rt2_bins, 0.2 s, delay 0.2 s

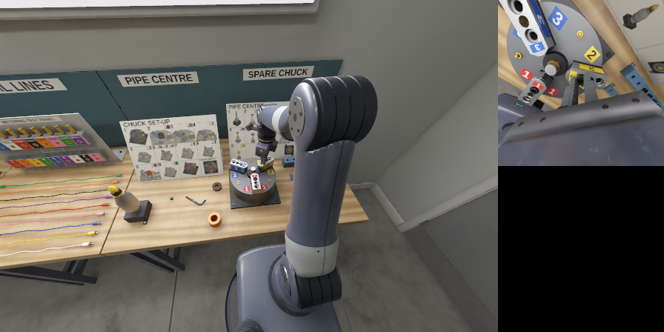R 500 36 154, -1 0 -100, 89 -47 -1, 14. Base. Head -5 50. Camera 17 146 699, 64 -6 -77, -9 -100 0

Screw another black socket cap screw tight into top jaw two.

0 127 129 128 128 128 37 254 128 128 128 128 128
